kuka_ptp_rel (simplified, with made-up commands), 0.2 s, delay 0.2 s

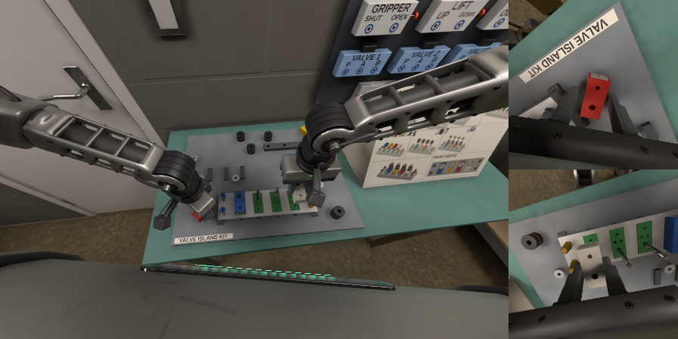R joints 101 31 -119 126 -97 66 -94, 312 -97 936, 1 0 -100, -15 99 -1, 29. L joints 86 44 -126 131 -119 64 -121, 267 163 855, 0 0 -100, 58 81 0, 46. Torso joints 471. Base. Head 4 57. Camera 107 5 1331, 54 4 -84, 7 -100 0

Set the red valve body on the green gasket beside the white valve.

R: PTP_REL {A1 -1.73, A2 -0.51, A3 -0.90, A4 -1.28, A5 -1.77, A6 -0.89, A7 0.12}
R: GRIP(0.4)
L: PTP_REL {A1 -0.08, A2 -0.08, A3 -0.05, A4 -0.13, A5 -0.18, A6 -0.04, A7 0.00}
L: GRIP(12.5)
